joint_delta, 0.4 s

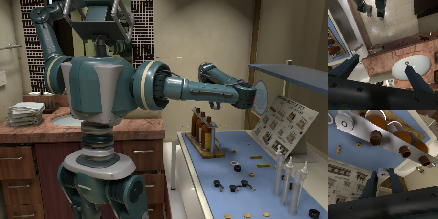R joints 73 66 -66 113 -115 87 -123, 496 -325 1092, 41 -9 -91, 21 98 0, 27. L joints -16 142 54 89 143 -109 42, 347 231 1414, 0 0 -100, 0 100 0, 110. Torso joints 491. Base. Camera -816 -667 1462, 87 41 -28, 43 -90 0

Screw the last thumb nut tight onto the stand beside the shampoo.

R527352490364519463316490
